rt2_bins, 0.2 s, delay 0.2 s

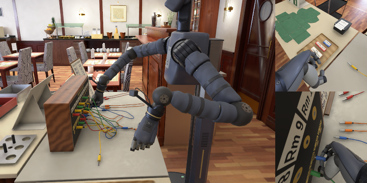R 620 -180 75, 48 58 -66, -2 -74 -67, 1, tips 14 35 105, 19 57 107, 6 45 63, -10 43 56, -22 42 50. L 299 446 189, 27 -50 -82, -31 -85 42, 11, tips 18 -29 107, 18 -66 107, 6 -43 74, -10 -41 66, -21 -39 60. Camera 295 1161 635, -1 -95 -31, -100 0 1

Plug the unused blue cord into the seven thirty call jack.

0 126 128 127 128 128 128 255 128 128 128 128 128 128 128 128 128 128 128 128 128 128 128 129 128 128 128 128 128 226 128 128 128 128 128 128 128 128 128 128 128 128 128 128 128
